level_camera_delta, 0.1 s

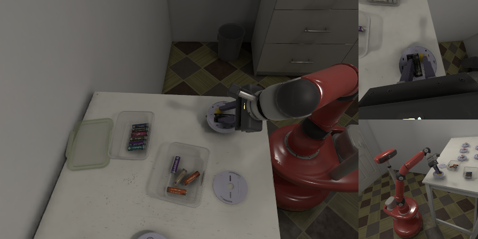R 89 527 359, -53 76 38, 11 -38 92, 24. Camera 1519, -6 83 55, 100 7 0

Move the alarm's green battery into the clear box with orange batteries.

R500504502500500500496
